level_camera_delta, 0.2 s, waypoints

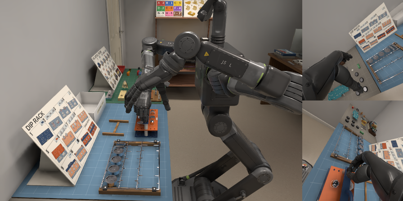R -28 580 1046, 0 100 1, -28 1 -96, 10, tips 20 33 125, 20 62 125, 5 53 124, -10 42 62, -21 41 56. L -7 317 648, 0 100 0, 100 0 -4, 96, tips 15 12 123, 21 -106 124, 4 -106 125, -13 -107 122, -28 -104 102. Base. Camera 687, 0 42 91, 100 0 0

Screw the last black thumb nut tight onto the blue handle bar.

R501500499500500500504t502496500i501504500m495502501r500500500l501500499 L500500500 B500500500
